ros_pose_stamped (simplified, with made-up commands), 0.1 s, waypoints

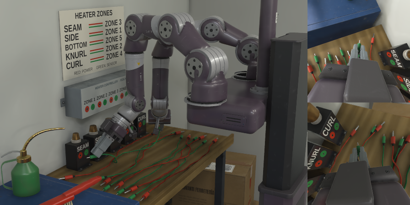R 473 -211 73, 38 -60 -71, -84 -54 1, 10. L 446 254 116, 33 61 -72, 88 -48 0, 9. Base. Camera -485 1351 680, 52 -82 -26, -85 -53 -1
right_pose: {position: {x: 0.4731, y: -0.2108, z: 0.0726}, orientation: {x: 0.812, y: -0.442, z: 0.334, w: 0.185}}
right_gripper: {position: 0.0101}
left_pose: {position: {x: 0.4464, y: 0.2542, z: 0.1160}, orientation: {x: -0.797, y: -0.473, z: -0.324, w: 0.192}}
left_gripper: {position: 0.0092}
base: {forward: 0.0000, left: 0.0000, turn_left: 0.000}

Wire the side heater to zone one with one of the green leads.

right_pose: {position: {x: 0.4713, y: -0.1223, z: 0.0764}, orientation: {x: 0.868, y: -0.322, z: 0.356, w: 0.132}}
right_gripper: {position: 0.0005}
left_pose: {position: {x: 0.4370, y: 0.2532, z: 0.1763}, orientation: {x: -0.856, y: -0.352, z: -0.349, w: 0.146}}
left_gripper: {position: 0.0000}
base: {forward: -0.0001, left: 0.0003, turn_left: 0.000}
